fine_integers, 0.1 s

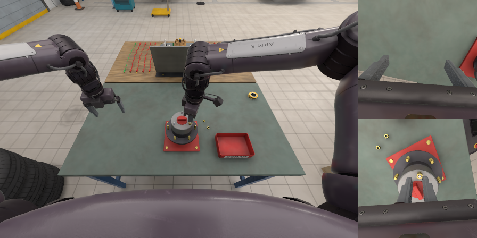R 462 -57 215, 0 -1 -100, -94 34 0, 19. L 493 322 216, 0 0 -100, 18 -98 0, 110. Base. Head 0 55. Camera 128 2 685, 57 0 -82, 0 -100 0
46220,-5702,21536,18005,-25720,86,1901,49340,32232,21614,31258,2856,-5,11000,0,0,0,-12,9609

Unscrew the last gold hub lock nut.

45879,-5222,21327,15902,-27064,29,1901,49372,32211,21600,31270,2860,-9,11000,-1,-22,1,9,9618
